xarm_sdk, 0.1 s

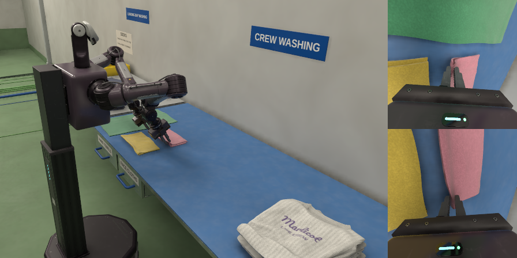R 425 -155 850, 50 -3 -87, 86 -7 50, 12. L 441 51 851, 50 -3 -87, 86 -6 50, 7. Base. Camera -479 -1546 1629, 57 72 -39, 79 -61 2
right.set_servo_cartesian([425.3, -155.0, 850.1, 150.0, -0.5, 86.0])
right.set_gripper_position(94)
left.set_servo_cartesian([440.5, 50.8, 850.5, 149.9, -0.4, 85.9])
left.set_gripper_position(56)
base.move(0.0, 0.0, 0.0)

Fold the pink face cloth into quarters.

right.set_servo_cartesian([425.7, -155.0, 850.2, 149.9, -0.4, 85.9])
right.set_gripper_position(195)
left.set_servo_cartesian([440.6, 51.1, 850.6, 149.9, -0.5, 85.9])
left.set_gripper_position(195)
base.move(-0.1, 0.0, 0.0)
